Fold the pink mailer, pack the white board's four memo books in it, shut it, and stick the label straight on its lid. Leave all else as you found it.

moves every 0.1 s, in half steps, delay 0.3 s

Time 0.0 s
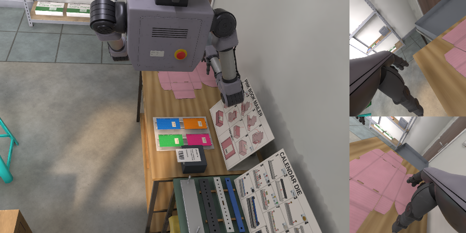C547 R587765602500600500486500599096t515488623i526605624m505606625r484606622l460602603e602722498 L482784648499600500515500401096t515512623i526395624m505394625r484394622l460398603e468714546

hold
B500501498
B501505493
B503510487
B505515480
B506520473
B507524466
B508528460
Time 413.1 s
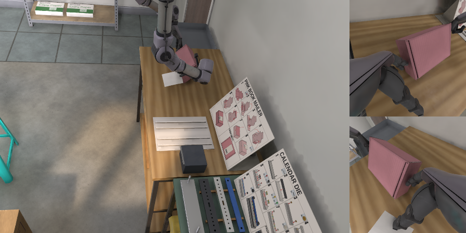C547 R561782597431569519563544564094t515492623i525595627m505606625r489540566l473538559e517701538 L536781667459569441411456509096t515512623i526391623m505394625r484393622l460399604e470697677

Li500496498
R502498509 L504500492i500498499
R506498511t501500500i501509498 L508500494i500499499
R513500513 L515502496i500499500
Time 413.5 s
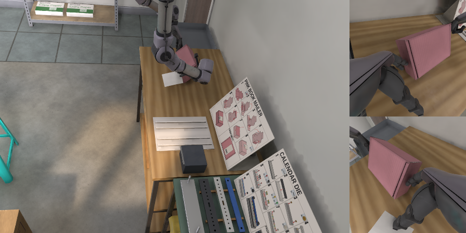C547 R561782597431569519562544564094t515492624i525595627m505606625r489540566l473538559e518701538 L536781667459570441411456509096t515512623i526390623m505394625r484393622l460399604e470697677

R517502515i501509498 L522504499i500499500
R521504517 L523508500
R521506517i501509498 L526508501i500498499
R521508517i501510497 L524510499
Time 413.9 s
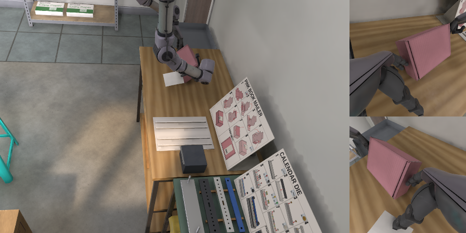C547 R564782598431569519563544564094t516492624i525596627m505606625r489540566l473538559e521701539 L539782668459569441411456509096t515512623i526393624m505394625r484393622l460399604e474697678

R518510517i501510496 L524512499
R519512515i501510496 L524514499i500496498
R518514517i501511496 L523514497i500496499
R517514515t499500500i501513495 L522514499i500499500
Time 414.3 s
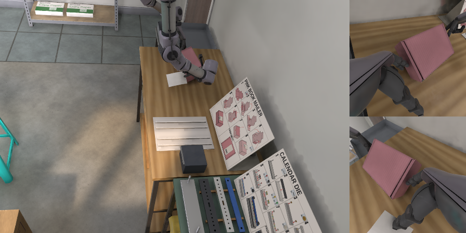C547 R568784599431569520563544564096t516492624i525599626m505606625r489540566l473538559e525701541 L543784670459569441411455510096t515512623i526397625m505394625r484393622l460399604e479697678

R514514515i501514495 L519514498
R511512514i501513495 L516514495i500496498
R507510512i501511495 L515512493
R503510510 L514508495
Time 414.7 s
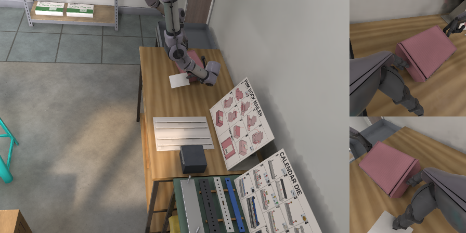C547 R573788601431569520563544564096t515492624i526604625m505606625r489540566l473538559e534700545 L548788672459569441411455510096t515512623i525401626m505394625r484393622l460399604e489696679

R501508512i501505498 L511508494i501492498
R500508510i501506497 L508506494i501492499
Rt501500500i501506497 L504504492i501492499
R496502508 L504502492
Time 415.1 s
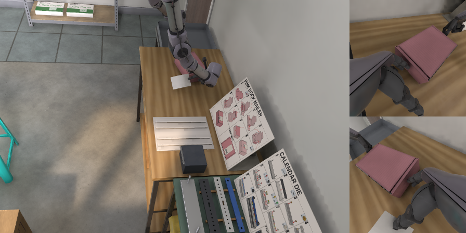C547 R575790602431569520563544564096t515492624i526607624m505606625r489540566l473538559e537699546 L549790672459569441411455510096t515512623i525405626m505394625r484393622l460399604e493696680

Ri501506497
Li501489497
Li501488497
L501502492i501487497
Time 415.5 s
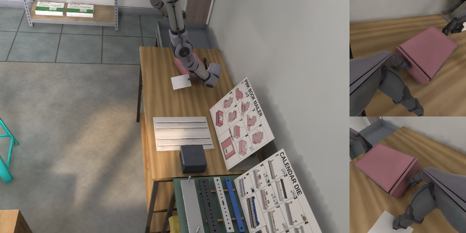C547 R575791602431570520563543564096t516492624i526606624m505606625r489540566l473538559e539698547 L550790672459569441411456511096t515512623i525407627m505394625r484393622l460399604e495695680

Li501487496
Li501487496
Li501488497
Rt499500500
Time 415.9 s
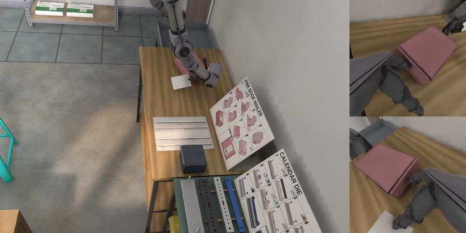C547 R576791602431570520563543564096t516492624i526605624m505606625r489540566l473538559e539698547 L550791672459569441411456511096t515512623i525407627m505394625r484393622l460399604e495695680

Li501489498
hold
Li501488497
R498500497 L498500501i501487496
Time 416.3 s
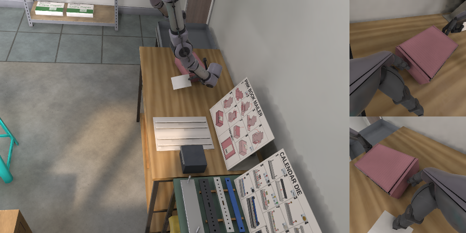C547 R576791602431570520563543564096t515492624i526605624m505606625r489540566l473538559e539698547 L550791672459569441411456511096t515512623i525406627m505394625r484393622l460399604e495695680

R503500485 L494500512i501486496
R509498476 L491498522i501490497
R512496473t501500500i500501500 L489496526
R507492477i500498501 L487494523i500501501
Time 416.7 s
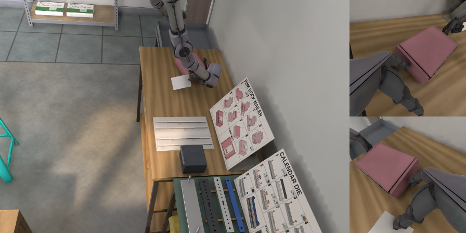C547 R576791601431569520562544565096t515492624i526608624m505606625r489540566l473538559e540698546 L549791673459569441411456511096t515512623i526396624m505394625r484393622l460399604e495695681

R504486482 L486488518502502499500
R498474484 L485480514500502497500
R495462484 L482472509501502494500
R491448482 L478460507501504494500
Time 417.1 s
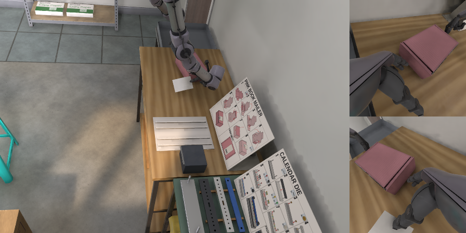C547 R578789596430569520562544565096t516492624i526607624m505606625r489540566l473538559e539698543 L547789678458569441411456512096t515512623i526393624m505394625r484393622l460399604e493694683

R485438484 L474452505502506493500
R482426483 L472446503503506490500
R481416482 L467438500501506492500
R478410484 L466432498500506490500
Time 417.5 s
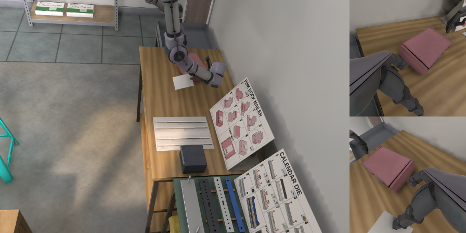C547 R576780592431569520562543565096t516492624i526606624m505606625r489540566l473538559e533700538 L543782680460571443410460514096t515512623i526394624m505394625r484393622l460399604e484695684

R476404485t499500499 L468428497501506489500
R480430490 L475448497501506492500
R489468496 L489478499
R500494500t500500501 L500496500
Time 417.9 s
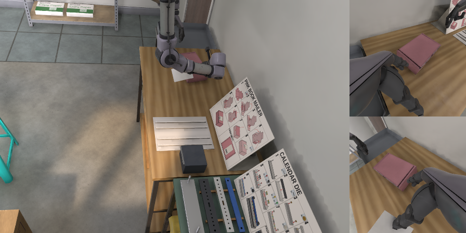C547 R571758588431570520562543565096t516493623i526606624m505606625r489540566l473538559e520700527 L535766680463577447407467517096t515512623i526394624m505394625r484393622l460399604e463691687

hold
L500500500
hold
Rt500500499
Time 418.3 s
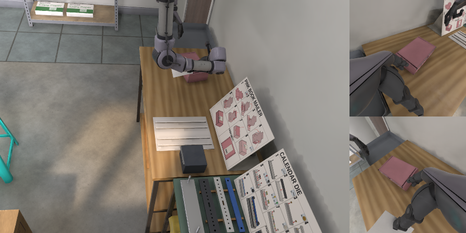C547 R570754588430569520562544565096t515492624i526606624m505606625r489540566l473538559e519699525 L534763680464577448407469519096t515512623i526394624m505394625r484393622l460399604e460690688

hold
hold
hold
Rt501499500
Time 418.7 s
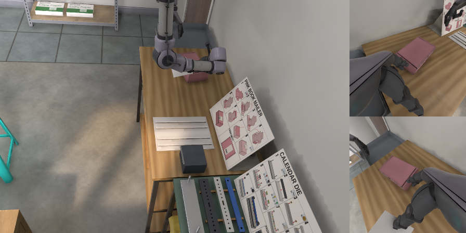C547 R570754588430569520562544565096t515493623i526606624m505606625r489540566l473538559e519699525 L534763680464577447407469519096t515512623i526394624m505394625r484393622l460399604e460690688

hold
hold
hold
hold
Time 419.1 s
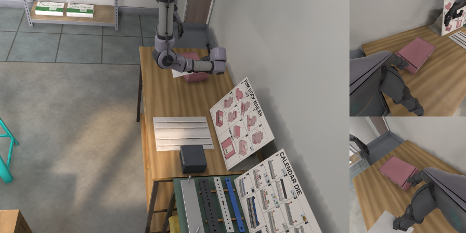C547 R570754588430569520562544565096t516492623i526606624m505606625r489540566l473538559e520699525 L534763680464577447407469519096t515512623i526394624m505394625r484393622l460399604e460690688

hold
hold
Rt499500500
hold
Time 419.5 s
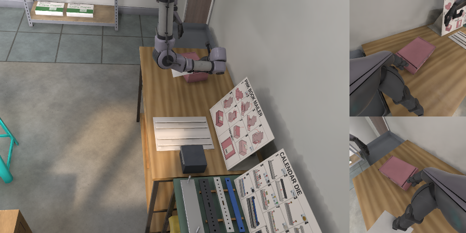C547 R570754588430569520562544565096t516492623i526606624m505606625r489540566l473538559e520699525 L534763680464577447407469519096t515512623i526394624m505394625r484393622l460399604e460690688

hold
hold
hold
hold
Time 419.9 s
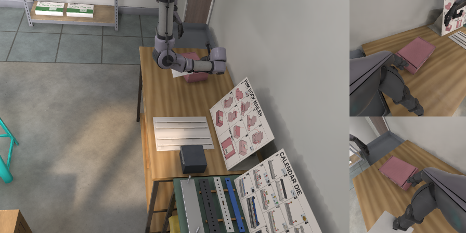C547 R570754588430569520562544565096t515492623i526606624m505606625r489540566l473538559e519699525 L534763680464577447407469519096t515512623i526394624m505394625r484393622l460399604e460690688

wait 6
Rt501500500
hold
hold
hold
hold
hold
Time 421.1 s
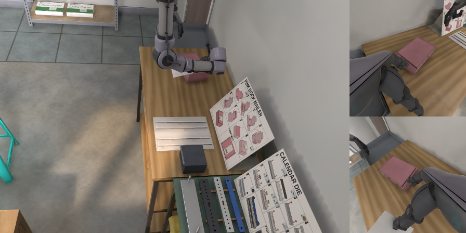C547 R570754588430569520562544565096t516492623i526606624m505606625r489540566l473538559e519699525 L534763680464577447407469519096t515512623i526394624m505394625r484393622l460399604e460690688

Rt499500500
hold
hold
hold
hold
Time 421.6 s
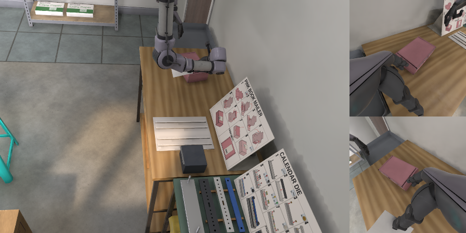C547 R570754588430569520562544565096t516492623i526606624m505606625r489540566l473538559e519699525 L534763680464577447407469519096t515512623i526394624m505394625r484393622l460399604e460690688

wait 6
Rt501500500
hold
hold
hold
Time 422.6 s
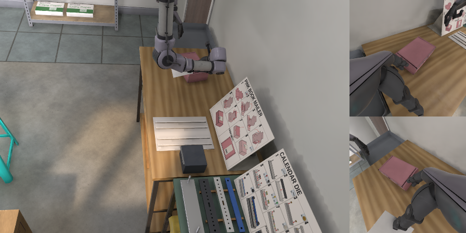C547 R570754588430569520562544565096t516492623i526606624m505606625r489540566l473538559e519699525 L534763680464577447407469519096t515512623i526394624m505394625r484393622l460399604e460690688

hold
hold
Rt499500500
hold
Lr501511501l500501501
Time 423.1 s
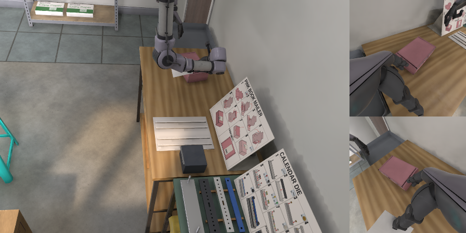C547 R570754588430569520562544565096t516492623i526606624m505606625r489540566l473538559e519699525 L534763680464577447407469519096t515512623i526394624m505394625r484393622l460399604e460690688

Lr504542494l505522506
Lr505559471l511552495
Lr503548447l512559467
Lr501522454l506535451
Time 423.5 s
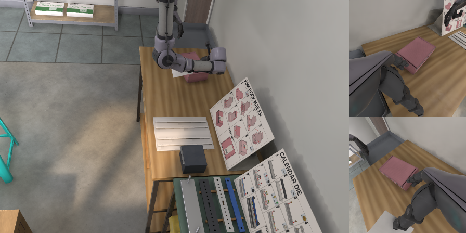C547 R570754588430569520562544565096t515492623i526606624m505606625r489540566l473538559e519699525 L534763680464577447407469519096t515512623i526394624m505394625r486412622l462406607e460690688

Lr500504476
Lr500500493l500500488
Rt501500500 Ll500500497
hold
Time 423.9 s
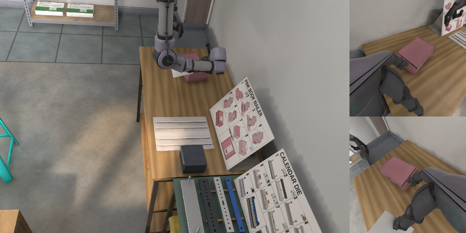C547 R570754588430569520562544565096t515492623i526606624m505606625r489540566l473538559e519699525 L534763680464577447407469519096t515512623i526394624m505394625r489460568l473463563e460690688

hold
R502476499504496492500t500502501i500497501m500497500 L518504464502508493500t500498501i500502501m500502500
R503452498507490482500t499503501i500496501m500496500 L534510429505518486500t500497501
R507444492509488478500t499503501 L541512416505520484500t500487503i500507502m500507501r500500498l500499498
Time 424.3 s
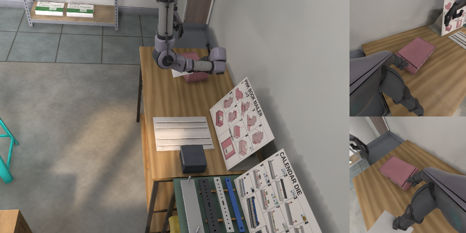C547 R570754588430569520562544565096t516492623i526606624m505606625r489540566l473538559e519699525 L534763680464577447407469519096t515512623i526394624m505394625r489460566l473463560e460690688

R506448498510490480500t499504502i500498500 L539512425506518485500t500499500i500502500m500502500r500500499l500499500
R504450502510490480500t500502501 L535512430506518485500t500499500i500502500m500504500r500500501
R504452499511490481500t500499500i500498500m500498500 L532514433503516485500t499499499i500500498m500504499r500500501l500500501
R504454499511490481500t500496499i500496500m500495500 L531514439502514486500t500496500i500503499
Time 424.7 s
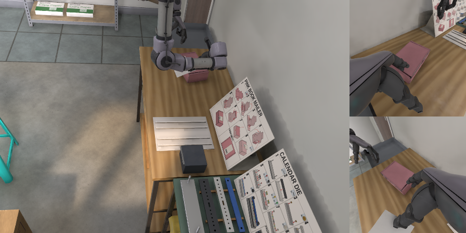C547 R571745587438576519562532572092t515495624i526602625m505603625r489540566l473538559e518698522 L541766666465582454407477529089t515504625i525401626m505399626r489460565l473462559e463694680

R504456499510492480500t500501500i500498501m500498500 L529516443503514488500t500496500i500505499m500505500
R506460501511492481500t500506501i500498501m500498500r500500497l500500498 L527516447501512489500t500496500i500502499m500506500
R506464501511492481500 L524516452501510492500t500496499i500502499
R505466504511494481500t500505500i500497500m500498500r500500497l500500497 L522516456501510492500t500496500i500503500m500505500
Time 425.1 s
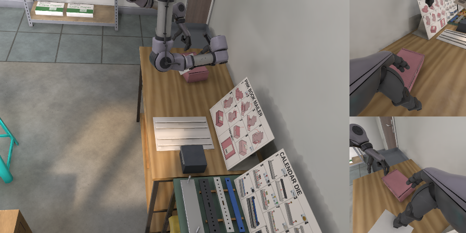C547 R573734587451584521560515578089t515495625i525598626m505599625r489540566l473538559e516696515 L549770650470587462410487541082t515502625i525406626m505404625r489460566l473462560e470700666

R504470502511494481500t500503500i500497500r500500497 L519518463501508492500t500495500i499505500m500505500
R504476502511494481500t500502500m500498500r500500497l500500498 L518518471502506493500t500494500i499506500m500505500
R507480502511494481500t500502500i500498500m500497500r500501498l500501498 L515518473501504494500t500494500m500505500
R508482504513494480500t500502500i500498500r500501498 L513520477499504496500t500495500i500505500m500505500
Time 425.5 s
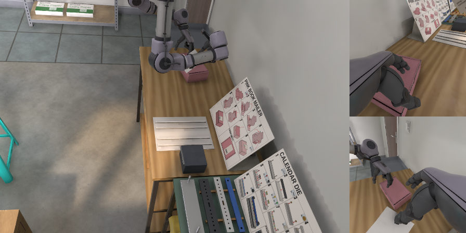C547 R574726588462589526557500582079t515502626i525595626m505598625r489540562l473538556e515695511 L554774641473589464412492547071t515497624i524411625m505411625r489460566l473462560e475701658

R506486505514494479500t500502500i500498500l500501499 L511524484500502497500t500495500i500505500m500505500
R506488505515496476500t500502500i500498500m500498500 L511526491t500496500i500505500m500505500
R508488507515496476500 L508528494t500495500i500505500m500505500
R507488510516496478500t500502500i500498500m500498500 L505526496i500505500m500505500
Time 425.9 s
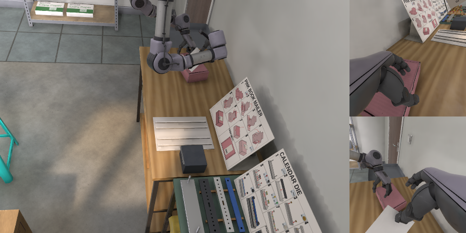C547 R576722589474591533552484584075t515504626i525593626m505595625r488541559l473539554e513693508 L557778636474590465413494550058t515490624i524417625m505417625r489460566l473462560e479701655

R507490512516498478500 L506524498t499496500i500505500m500505500
R507492512516498478500m500499500 L503520498t499496500i500505500m500505500
R508494514517498479500t500502499i500499499m500499500 L502516499t500496500i500504500m500504500
R507494515517500479500m500499500 L500514500t500496500
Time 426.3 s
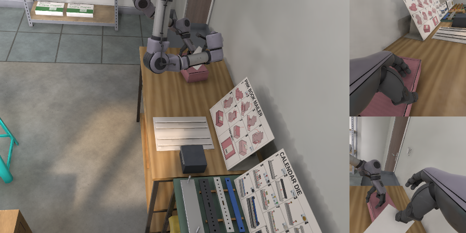C547 R579720591490590543545466583070t516506626i524590626m505593625r488541559l473539554e509693507 L559784635474590465413494550046t515485624i523423625m505423625r489460566l473462560e484701655

R507494515517500482500t500502500i500498500m500497500 L500510500t500496500i500502500m500502500l500500499
R508496517517498482500t500504500i500496500m500495500 Lt501489498i500506499m500505499r500500497l500500498
R510494520517498482500t500504500i500495500m500495500 L497506502t501486497i499508498m500506499l500500497
R509496518515500486500t500504499 L497492502t501484496i499509498m500508499r500500497
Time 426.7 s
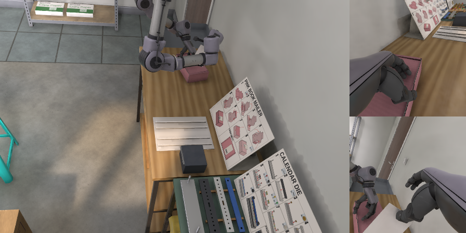C547 R580718594501585552539451578067t516508625i524589625m505592625r488541559l473539554e505694510 L560786635475590465413495550038t515481624i523427625m505428624r489460566l473462560e485701655

R509496518513500487500t500504499i500496500m500496500 L498474501t500492499r500500497l500500498
R512496519513500487500t500505500i500495500m500495500 L503452498t500494499i500504500m500505500r500500497l500500498
R512494519514500489500t500505500i500495500m500495500 L504440499t499511503i501494502m500496502r500500504l500500503
R511496517513498490500t500505500i500495500m500495500 L509442508499502498500
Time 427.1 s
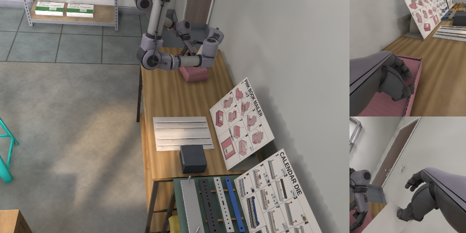C547 R583717599511577563531437571056t516514624i524584625m505586625r488541559l473539554e502696518 L559784635475591466413495550012t516464621i522438623m505436623r489460562l473462556e484701655

R511498517511498491500t500505499i500495499m500495499 L516446518496502498500t499509503i500496502m500496502
R512498519510500493500t500505499i500495499m500495499 L527446535492504496500l500500501
R510498520510500493500t500505500i500496500m500496500 L536444548490506493500t500499500i500501500m500501500
R510496520510500493500t500504500i500497500m500497500 L544442557488506491500m500501500
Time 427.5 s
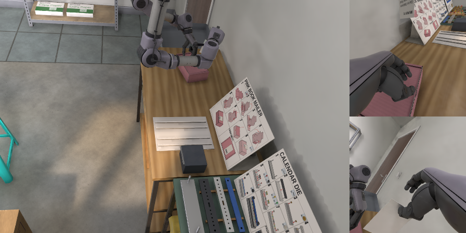C547 R586716603516569570525428565043t516520624i523577625m505579625r488541559l473539554e502698525 L562771636476591465414496550026t515473624i522432625m505433625r489460566l473462559e481701655

R510496520508500494500t500503500i500497500m500497500 L552440561488506491500i500501500m500502500
R511496521509498496500t500504499i500496500m500496500 L556440563488508491500i500501500m500501500
R511500521511498494500 L559438561486508491500t500499500i500502500m500501500
R511498521510500493500t500503500i500497500m500497500 L556442550486508491500t500497499i500503499m500502499
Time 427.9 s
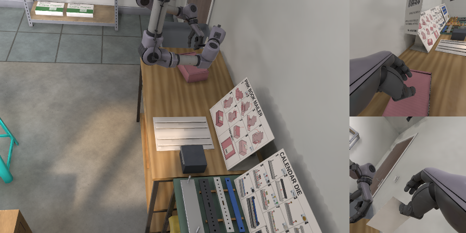C547 R588715608520563575521423560034t516525624i523572625m505574625r488541559l473539554e503700531 L571759648479589459416505554024t515472624i522433626m505434625r489460566l473462559e488700666

R511498521508500494500t500503500i500497500m500497500 L556444540487508493500t501493499i500504499m500504499r500500498l500500498
R514498525509498496500 L558444526488506494500t500499500i500501500m500501500r500500501l500501500
R516498528509498496500t500503500i500497500m500497500l500500499 L565438516488506494500t500497500i500502500m500501500r500500499l500501500
R516500531509498496500t500503500i500497500m500497500 L568436506488508494500t500503501i500500501m500500501r500500501l500500501
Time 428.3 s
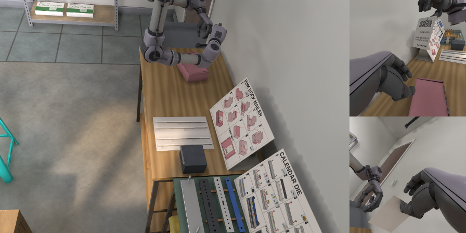C547 R591714612522557579517418555026t516528623i522569625m505571625r488541559l473539554e505700536 L582747658482586452420516558020t515470624i522436625m505436625r489460566l473462559e498697674

R516500531508498497500 L569440495486508495500t500500501i500501500
R516498531508498497500t500503499i500497499m500497499 L572442483486508495500t501493498i500504499m500504499r500500499l500499499
R516498531508498497500 L569446478488508497500t500499500i500501500m500501500r500500501l500499500
R510500520t500502500i500498500m500498500l500500501 L545466486493504498500r500500501
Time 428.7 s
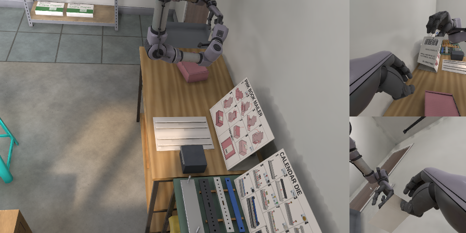C547 R594714619522551583513414549019t516532623i522565625m505567625r488541559l473539553e508701543 L596733661483582445424525560017t515469624i522437626m505437625r489460566l473463559e513690679

Rt500502500 L515490496r500500501l500500501
Rt500503500i500498500m500498500r500501499l500501500 L498502497
Rt500505499i500497499m500497499l500500499
Rt500506498i500496499m500496499r500501498l500500498
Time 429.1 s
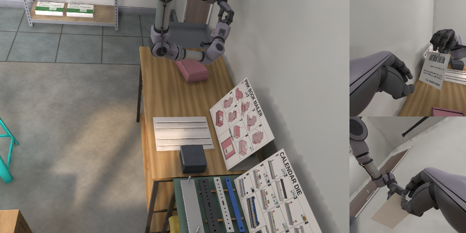C547 R597713624522547586511412546014t516535623i522562625m505564624r488541559l473539554e512701549 L608724657482578440427531561014t515468624i522439625m505438625r489460566l473462559e528682679

Rl500500498
Ri500498500m500498500r500501498l500501499
Rt500501500l500501499
Rt500501500i500499500m500499500
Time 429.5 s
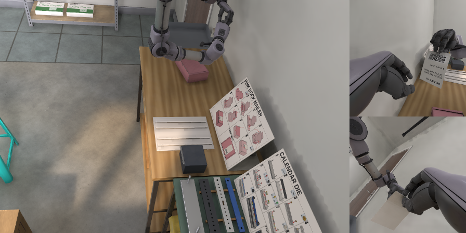C547 R596713624522547585511412546004t516541621i521558624m505560623r488542557l472539552e512701549 L608724657483578440427531561015t515468624i522439625m505438625r489460566l473462560e528682678

Ri500499500m500499500
Rt500501500i500498500m500499500
Rt500502500m500499500
Rm500499500
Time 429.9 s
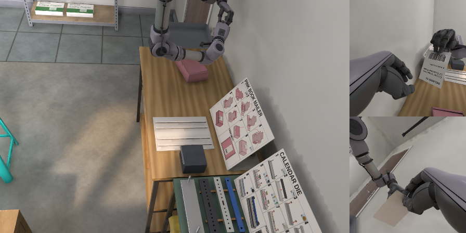C547 R596713624522547585511412546001t516542621i521557624m505559623r488543556l472540551e512701549 L608724657483578440427531561015t515468624i522439625m505438625r489460566l473462560e528682678

Rt500502500i500499500m500498500
Ri500498500 L490500497500496500500
Rt500501500 L475500494501492502500t500499500m500501500
Rt499499501i500499500 L460500488501486504500
